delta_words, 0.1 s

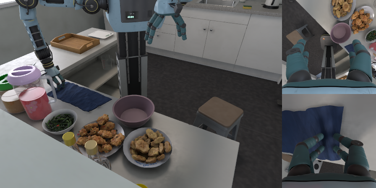R -515 659 961, 18 98 -11, -85 21 48, 23, tips 19 -21 131, 19 18 130, -19 18 130, -19 -21 131. L 88 243 674, 0 100 0, -96 0 -27, 112, tips 19 66 131, 19 -66 131, -19 -66 131, -19 66 131. Camera 678, 0 60 80, 100 1 0

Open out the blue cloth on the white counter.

R left 11 down 2 away 7 tipaway 0 open 5t500500500i500505502m500505502r500500500 L left 1 tipaway 0
